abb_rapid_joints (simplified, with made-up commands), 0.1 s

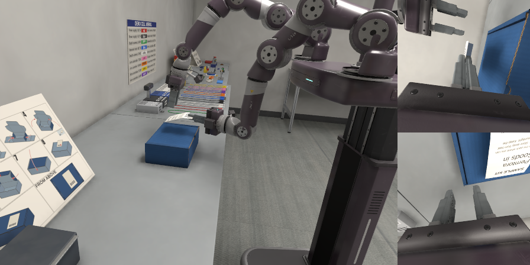R joints 3 74 -17 86 -3 26 10, 588 -225 171, 17 -3 -98, 18 98 0, 36. L joints -37 72 57 45 7 -84 90, 502 -119 152, 86 -50 0, 0 0 -100, 0. Torso joints 870. Base. Camera 513 903 478, -4 -93 -36, -100 2 6
T_ROB_R: MoveAbsJ [3.0,74.5,-16.6,86.4,-3.0,25.7,10.3], v10, fine, tool0;
T_ROB_R: g_MoveTo 36.0;
T_ROB_L: MoveAbsJ [-37.3,71.7,56.9,45.4,7.1,-84.3,89.5], v10, fine, tool0;
T_ROB_L: g_MoveTo 0.2;
Set_torso [869.8];
Set_base [0.0,0.0,0.0];

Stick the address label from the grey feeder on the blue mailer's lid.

T_ROB_R: MoveAbsJ [2.8,74.6,-16.6,86.2,-3.2,25.9,10.6], v30, fine, tool0;
T_ROB_L: MoveAbsJ [-37.1,71.7,56.9,45.4,6.8,-84.3,89.6], v40, fine, tool0;
T_ROB_L: g_MoveTo 0.0;
Set_base [-4.8,-4.0,0.3];
